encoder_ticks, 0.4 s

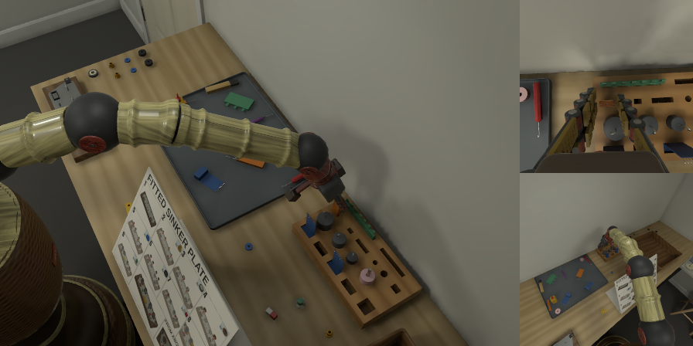R joints 9 64 -2 51 13 46 -33, 944 -97 98, 37 11 -92, 29 -96 1, 32. Torso joints 187. Base. Camera 609 -743 1196, 12 57 -81, 98 -22 -1
2149,2773,2027,2632,2195,2575,1670,32,187,0,0,2048

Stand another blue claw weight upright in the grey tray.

2149,2763,2022,2631,2192,2592,1676,49,187,0,0,2048
